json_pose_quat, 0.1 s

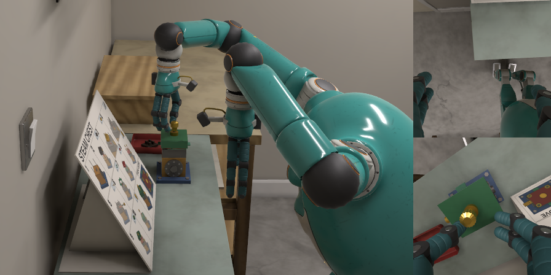R 495 -143 154, -1 -1 -100, 37 93 -1, 36, tips 0 -29 146, 12 24 146, -12 24 147. L 316 309 220, 0 -1 -100, 0 -100 1, 126, tips 0 75 145, 12 -74 147, -12 -74 147. Camera 350 1574 792, 2 -93 -36, -100 -4 4
{"right": {"position": [0.495, -0.143, 0.154], "rotation": [0.004, -0.190, -0.982, 0.006], "gripper": 0.036, "thumb": [0.000, -0.029, 0.146], "index": [0.012, 0.024, 0.146], "middle": [-0.012, 0.024, 0.147]}, "left": {"position": [0.316, 0.309, 0.220], "rotation": [0.003, 1.000, 0.000, 0.000], "gripper": 0.126, "thumb": [0.000, 0.075, 0.145], "index": [0.012, -0.074, 0.147], "middle": [-0.012, -0.074, 0.147]}}

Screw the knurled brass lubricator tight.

{"right": {"position": [0.480, -0.134, 0.154], "rotation": [0.003, -0.190, -0.982, 0.003], "gripper": 0.031, "thumb": [0.000, -0.025, 0.145]}}
